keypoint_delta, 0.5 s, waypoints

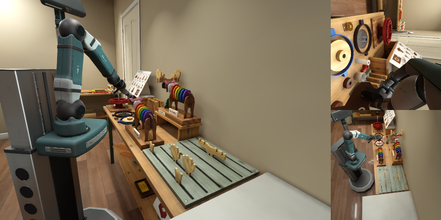R -252 224 1191, 65 66 37, -46 -5 89, 4, tips 14 37 124, 24 56 126, 6 57 125. Base. Camera 1254, 1 26 97, 100 -3 0

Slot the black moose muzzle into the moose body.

R500507500498500504502501496t501506498i499497499m500497499 B500500500
